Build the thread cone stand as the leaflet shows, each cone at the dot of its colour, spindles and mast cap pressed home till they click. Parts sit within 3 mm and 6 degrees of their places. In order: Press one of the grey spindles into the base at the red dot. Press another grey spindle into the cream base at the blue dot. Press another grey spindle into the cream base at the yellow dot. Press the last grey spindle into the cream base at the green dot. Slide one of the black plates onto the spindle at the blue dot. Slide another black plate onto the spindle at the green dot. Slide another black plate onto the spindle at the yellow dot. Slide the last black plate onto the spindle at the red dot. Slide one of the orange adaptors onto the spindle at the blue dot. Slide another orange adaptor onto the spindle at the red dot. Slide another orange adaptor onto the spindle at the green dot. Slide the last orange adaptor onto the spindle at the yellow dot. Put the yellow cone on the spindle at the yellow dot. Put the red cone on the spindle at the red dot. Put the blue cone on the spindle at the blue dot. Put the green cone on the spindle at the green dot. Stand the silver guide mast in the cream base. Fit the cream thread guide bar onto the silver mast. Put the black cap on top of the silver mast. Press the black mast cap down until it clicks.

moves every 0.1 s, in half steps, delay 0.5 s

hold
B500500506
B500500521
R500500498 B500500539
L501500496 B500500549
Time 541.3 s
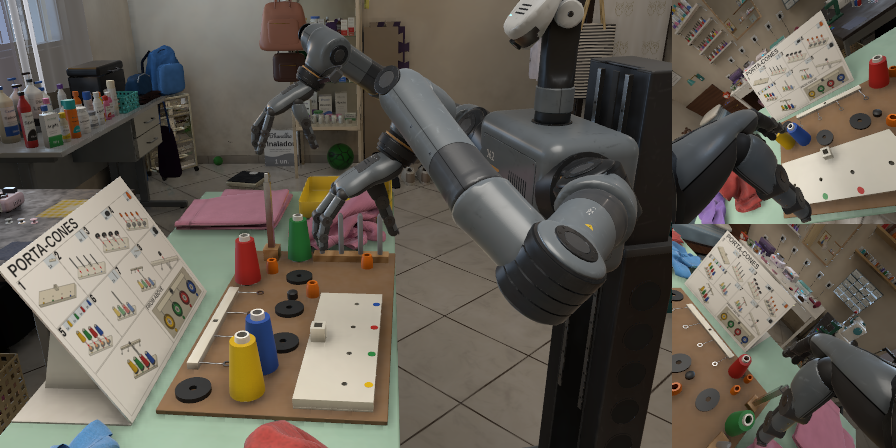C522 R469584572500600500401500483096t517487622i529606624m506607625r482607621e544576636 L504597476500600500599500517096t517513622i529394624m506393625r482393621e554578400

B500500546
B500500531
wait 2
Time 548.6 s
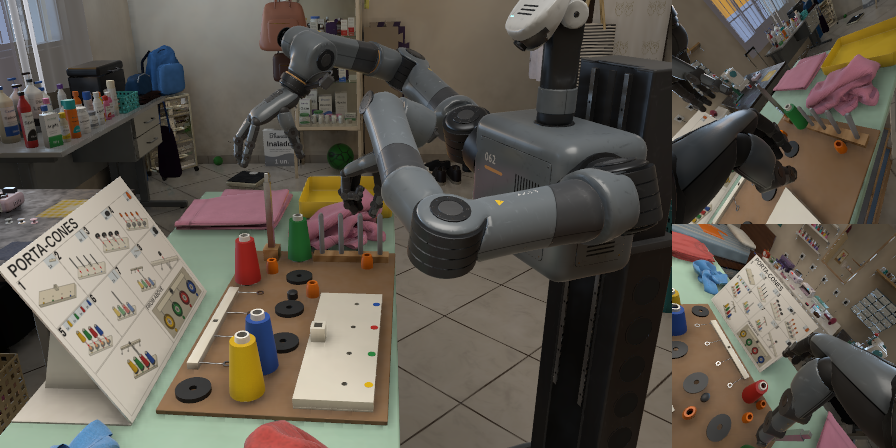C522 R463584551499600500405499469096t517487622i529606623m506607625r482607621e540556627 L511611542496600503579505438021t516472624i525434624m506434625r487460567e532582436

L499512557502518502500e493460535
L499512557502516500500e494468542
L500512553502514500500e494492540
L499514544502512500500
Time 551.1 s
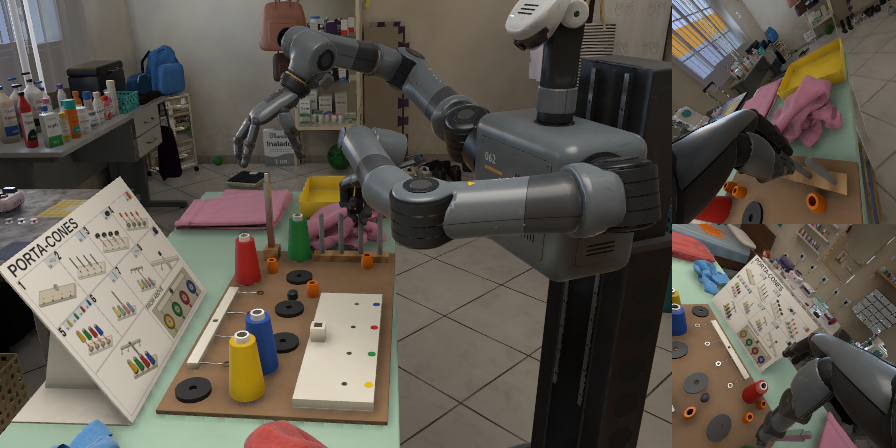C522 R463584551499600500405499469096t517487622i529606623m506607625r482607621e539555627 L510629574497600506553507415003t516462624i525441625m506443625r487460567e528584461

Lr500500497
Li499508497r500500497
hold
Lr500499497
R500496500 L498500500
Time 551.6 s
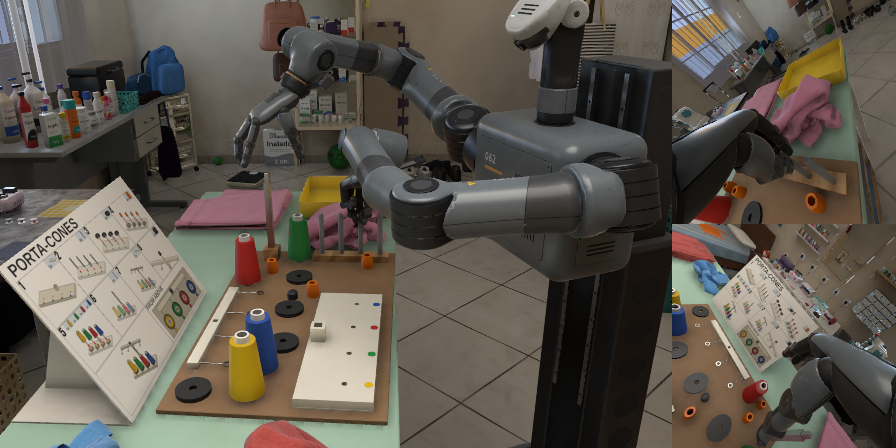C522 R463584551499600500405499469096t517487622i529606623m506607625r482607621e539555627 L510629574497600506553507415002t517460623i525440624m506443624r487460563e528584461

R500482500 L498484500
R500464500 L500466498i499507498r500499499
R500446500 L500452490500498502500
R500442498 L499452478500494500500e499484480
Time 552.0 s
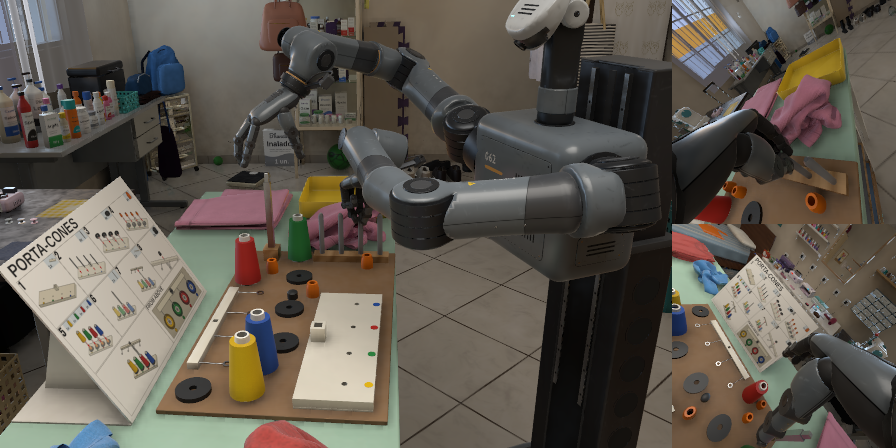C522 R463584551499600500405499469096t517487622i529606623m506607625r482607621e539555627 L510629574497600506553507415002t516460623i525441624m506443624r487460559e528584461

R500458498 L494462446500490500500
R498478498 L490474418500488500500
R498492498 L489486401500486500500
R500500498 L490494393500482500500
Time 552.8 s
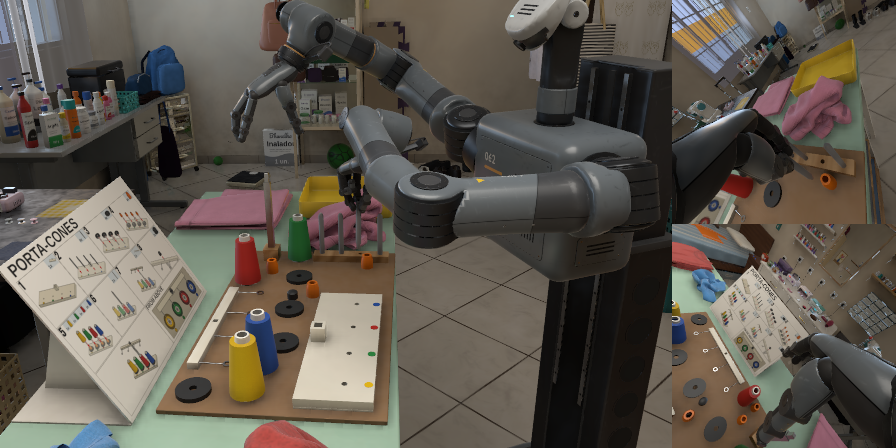C522 R463571551500600500405500468096t517487622i529606623m506607625r482607621e535556625 L508617557495600505560507421002t516460623i525441624m506443624r487458557e529579446

L488504393498480500500
L490502393498480498500
L490502393500480498500
L490504395500482500500
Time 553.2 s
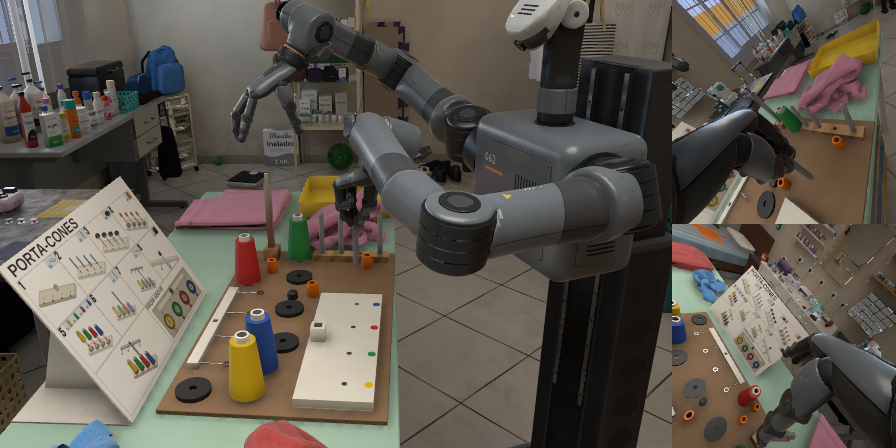C522 R463571551500600500405499468096t517487622i529606623m506607625r482607621e535556625 L506617537495600505570507429002t516460623i525441624m506443624r487458557e534579431

L490508403498486500500
L492512418498490500500
L494520448498494500500
L497524477
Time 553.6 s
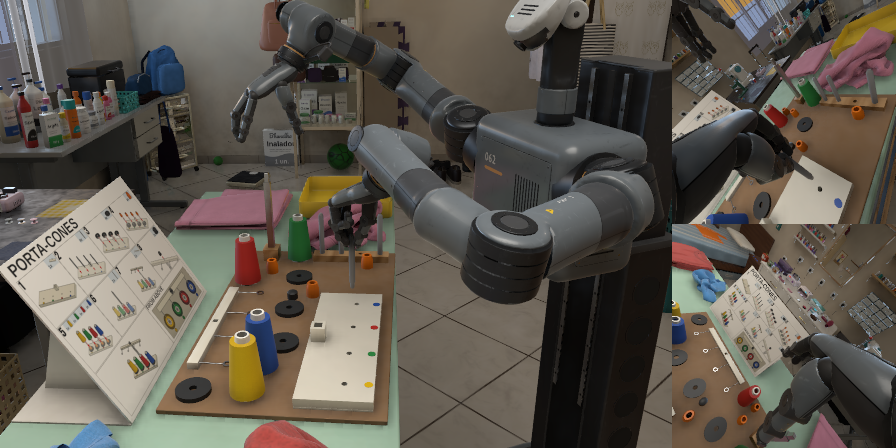C522 R463571551500600500405500468096t517487622i529606623m506607625r482607621e535556626 L504617514495600504580507441002t516460623i525441624m506443624r487458557e546580413

L499520494
L498512500
L500504500
R502500500
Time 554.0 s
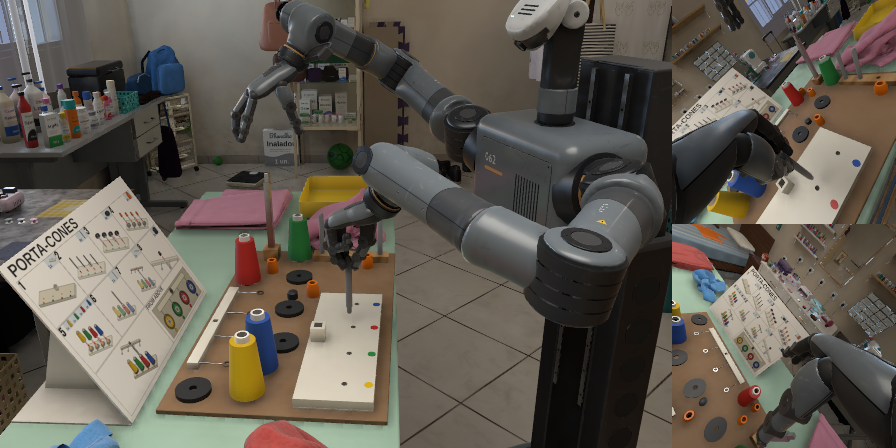C522 R463571551500600500405500468096t517487622i529606623m506607625r482607621e535556625 L502619494494600504586507449002t516460623i525441624m506443624r487458557e561580400

hold
R500500500
hold
L504500499504498501500
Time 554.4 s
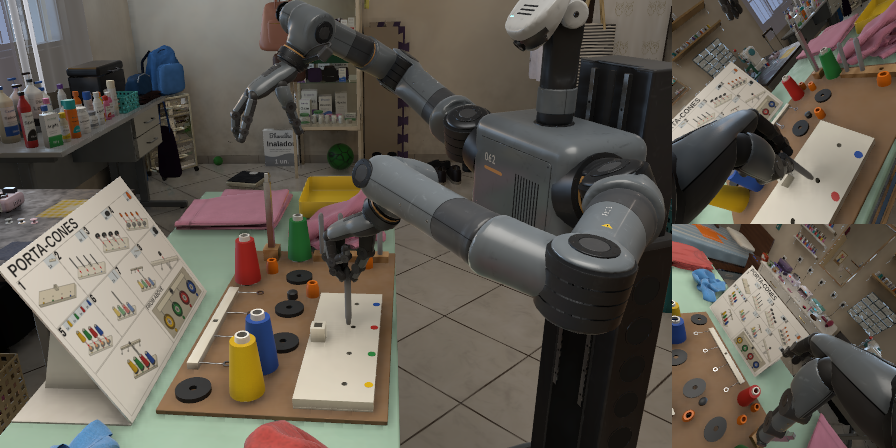C522 R463571551500600500405500468096t517487622i529606623m506607625r482607621e535556625 L501623493494600503586507449002t516460623i525441624m506443624r487458557e563581398

L511502496506498501500
L513502496506500501500
L510502498
L504502499
L500506500
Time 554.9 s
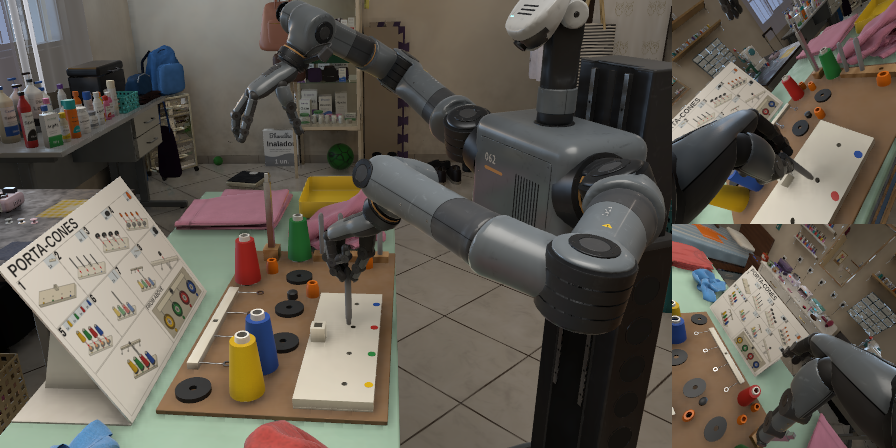C522 R463572551500600500405500468096t517487622i529606623m506607625r482607621e535556626 L502623493494600503586506449002t516460623i525441624m506443624r487458557e563581398

L498510500
L500512500
L500512500t501488496i499508497m500506498r500499500
L500510500
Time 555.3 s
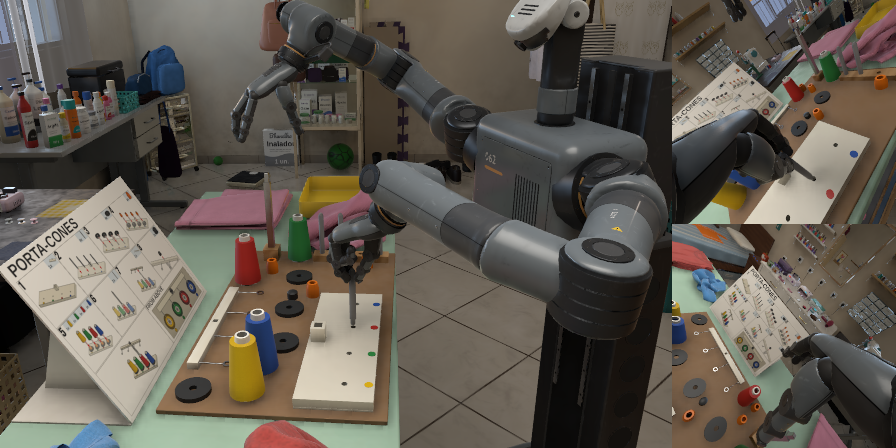C522 R463571551500600500405500468096t517487622i529606623m506607625r482607621e535556626 L504623492494600507586509450002t516460623i525441624m506443624r487458557e567582396

L500510500
L500512500
L500512500
hold
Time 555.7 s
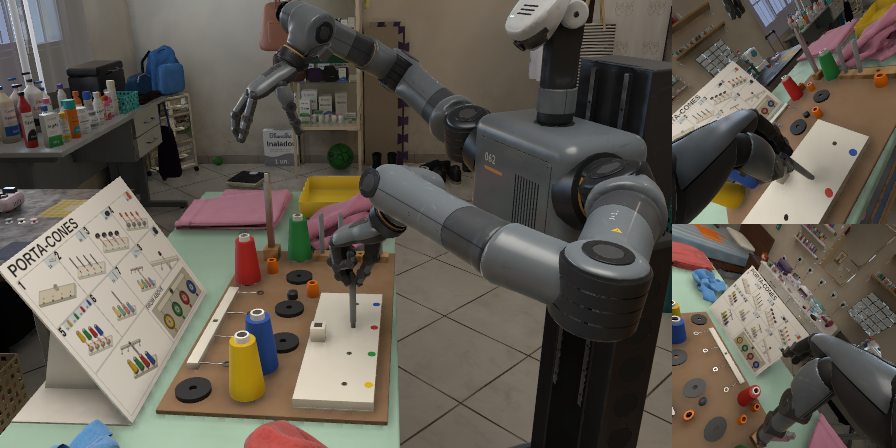C522 R463571551500600500405500468096t517487622i529606623m506607625r482607621e535556626 L504626492494600507586509450002t516460623i525441624m506443624r487458557e567583396

L500500500
hold
hold
hold
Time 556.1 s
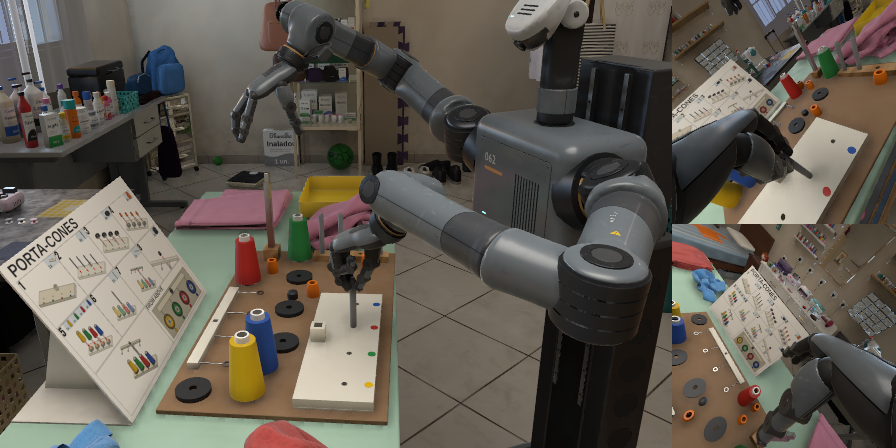C522 R463571551500600500405500468096t517487622i529606623m506607625r482607621e535556626 L504628492494600507586509450002t516461623i525441624m506443624r486457557e567584396

hold
hold
L500510498502500498500
L500520498t503479492i499511496m500509496
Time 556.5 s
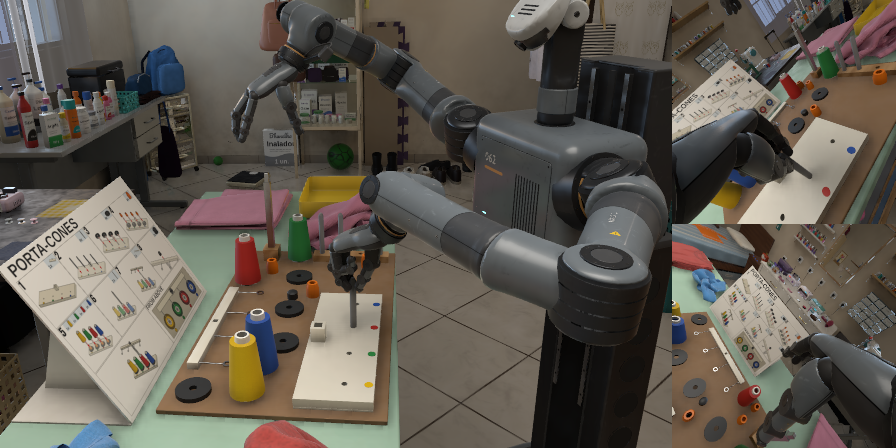C522 R463572551500600500405500468096t517487622i529606623m506607625r482607621e535556626 L504628493494600507586509450002t516461623i525441624m506443624r486457557e567584396

L502526498t504472487i499515494m500513493
L502534498
L500536498t505472486i499514495
L500538498
hold
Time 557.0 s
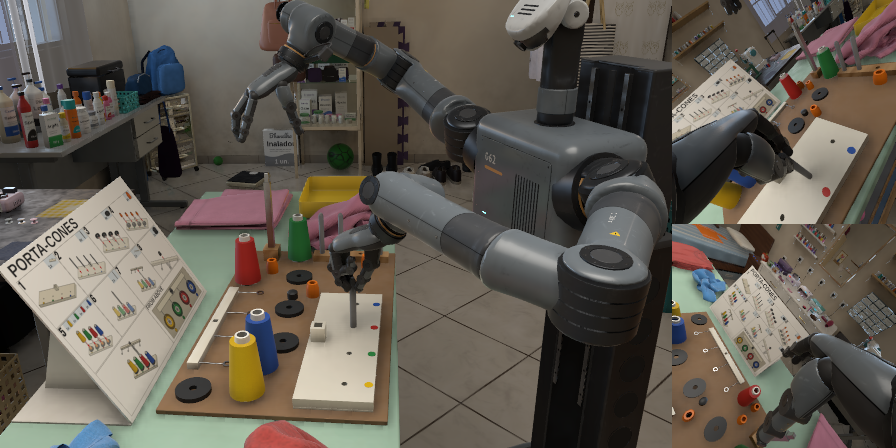C522 R463571551499600500405499468096t517487622i529606623m506607625r482607621e535556626 L504628493494600508586509450001t516460623i525441624m506444624r486457557e567584396

hold
hold
L498524500t502486494i499508497m500506497
L498514500t500501500i500501500m500500501
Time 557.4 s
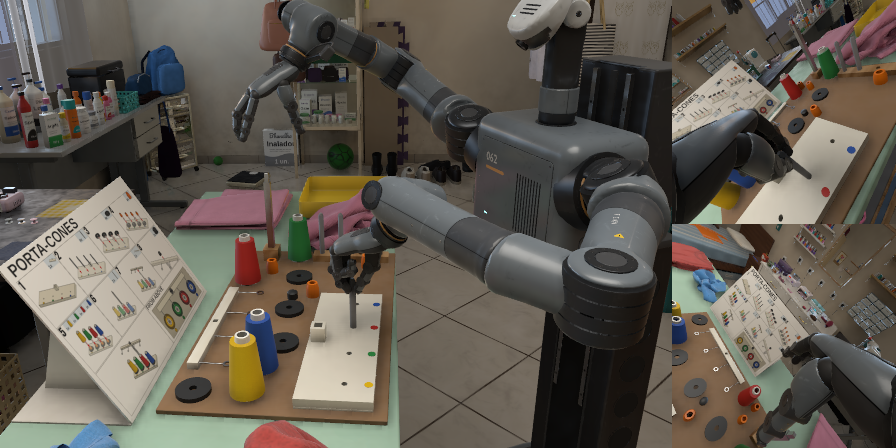C522 R464571551499600500405499468096t517487622i529606623m506607625r482607621e535556626 L504629492492599508586511450000t516458623i525441624m506444623r486457557e568585396

L498506500i500499500m500499500
L498500500t500501500i500499500m500498500
L500498500t500501500i500498500m500498500
Lt500502500i500498500m500497500
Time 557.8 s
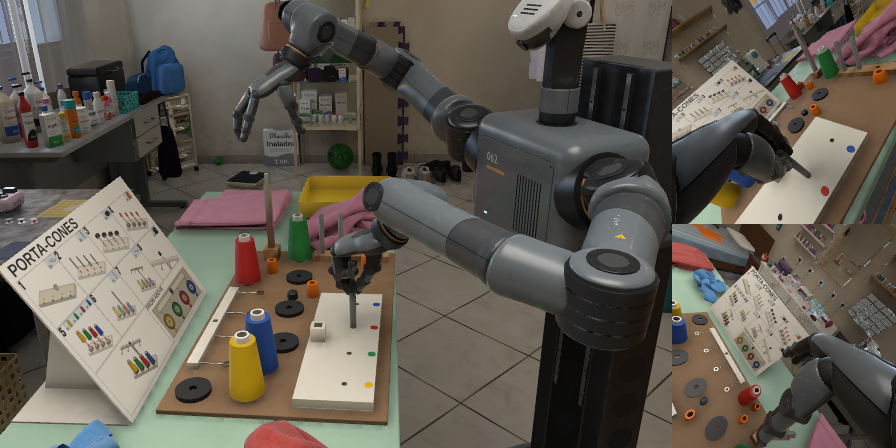C522 R464571551499600500405499468096t517487622i529606623m506607625r482607621e535556626 L504629492492599508586511450000t517457622i525439625m506444623r486457557e568585396

L500498502t500510501i501494500m500491501r500501504
L500494502t500511500i501493499m500490501r500501505
L500474500500502500500t500508501i500496500m500492501r500501505
L502452502i500501500m500499500r500501505
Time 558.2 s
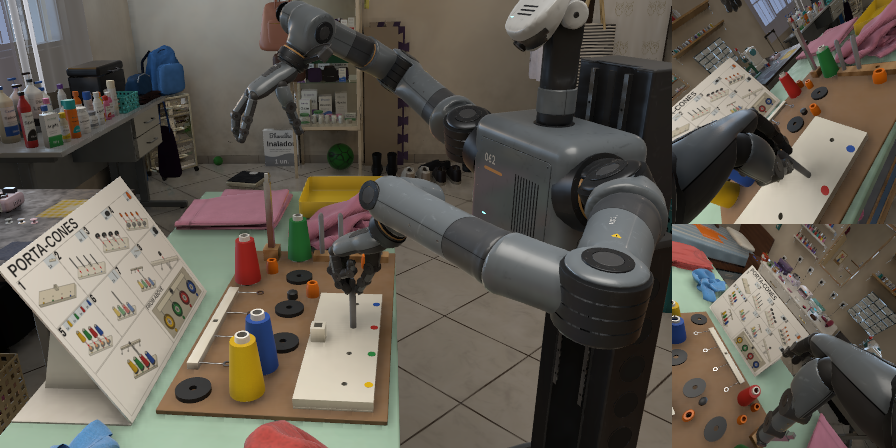C522 R463572551500600500405500469096t517487622i529606623m506607625r482607621e535556626 L504629492494600508586509450004t516461623i525437625m506443623r486457557e567584396

L504436515500504500500i500504500r500501504
L507430531500508500500m500502500r500501503
L511444558498512500500r500501502
L516464583498514500500
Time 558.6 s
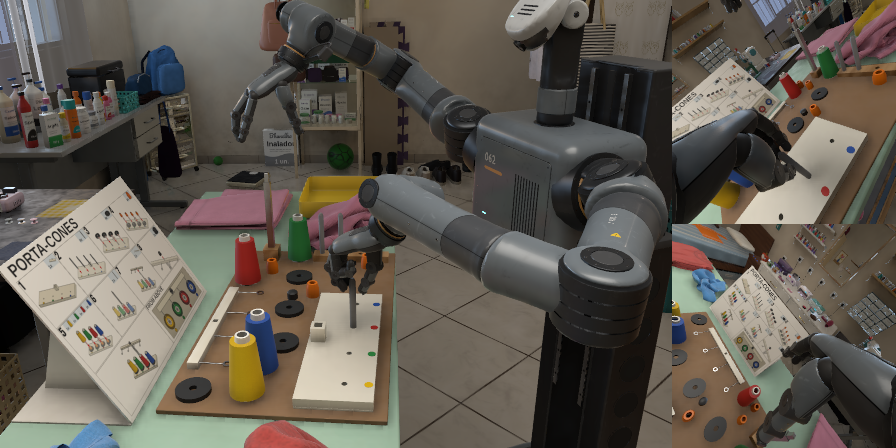C522 R463571551500600500405500469096t517487622i529606623m506607625r482607621e535556626 L504628492495600508586509450020t516469623i526431624m506434624r487458561e567584396

L521486598500516500500
L523498603500518502500
L523506603500518502500
L523508603500518500500
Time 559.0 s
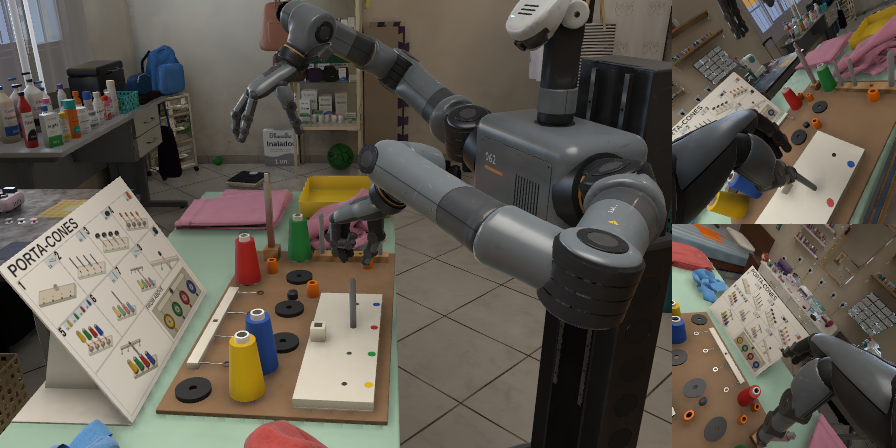C522 R463571551499600500405500468096t517487622i529606623m506607625r482607621e535556626 L505614497495600508584509446021t516472624i525434624m506434624r487459566e564579398

L523508603500518500500
L525508603500520502500
L525510603500520502500
L523508605500518502500
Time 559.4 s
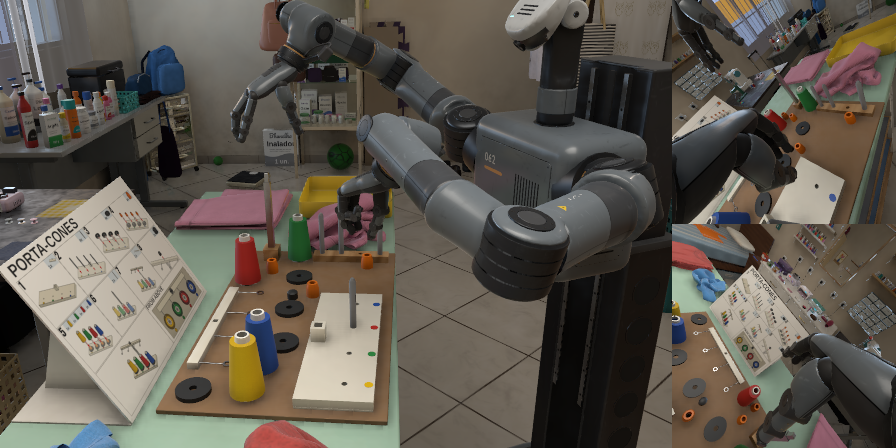C522 R463571551500600500405500469096t517487622i529606623m506607625r482607621e535556625 L510612521495600507575508434021t516471624i525435624m506434624r487460566e545577414

L523508603500516502500t500501500
L523510601500516500500
L520514592500514500500
L514512569502508500500
